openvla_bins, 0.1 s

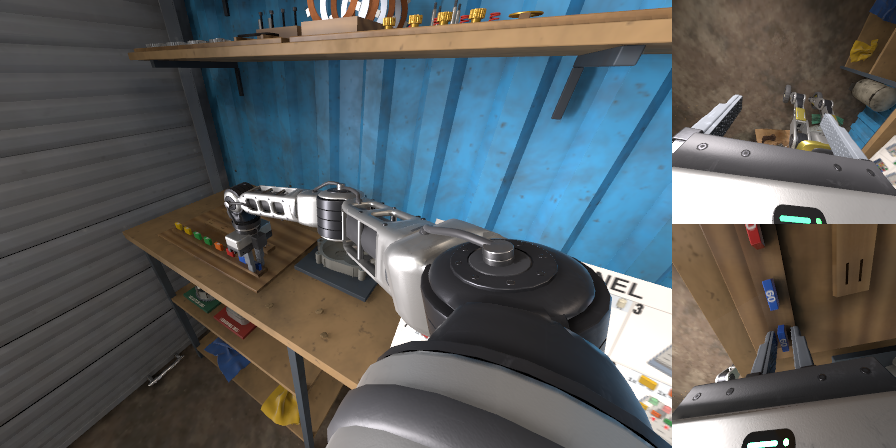R -226 114 703, 0 85 53, 53 -45 72, 21. L -413 228 -76, 0 85 53, 53 -45 72, 110. Base. Head -58 32. Camera 507, 0 -85 -53

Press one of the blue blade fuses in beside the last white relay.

128 128 128 128 128 128 49 128 128 128 128 128 128 255 128 128 128 128 128
